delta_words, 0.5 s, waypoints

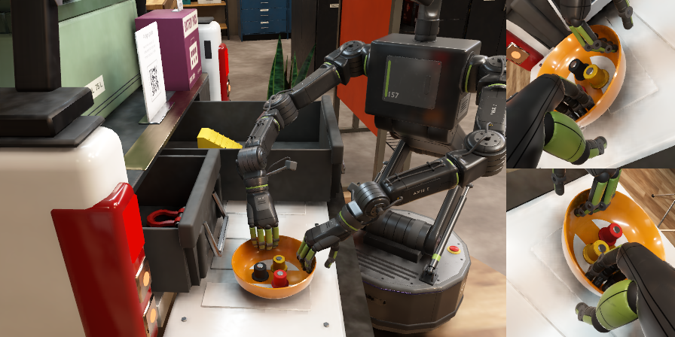R 25 703 966, 3 99 17, 20 16 -97, 29, tips 15 26 124, 21 70 126, 4 70 125, -12 71 122, -27 72 109. L 142 705 861, -4 100 -1, 100 4 -2, 32, tips 15 -23 125, 21 -70 126, 4 -70 126, -12 -71 122, -27 -73 109. Camera 721, -1 45 89, 100 3 0

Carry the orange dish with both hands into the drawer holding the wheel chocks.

R right 82 up 2 away 77 tipaway 7 ccw 5 tipleft 1 open 3t500497500i500499499m500500499r500501500l500500501 L right 88 up 1 away 74 tipaway 1 cw 2 tipright 1 close 1t500499500i500500500m500500500r500500500l499503499
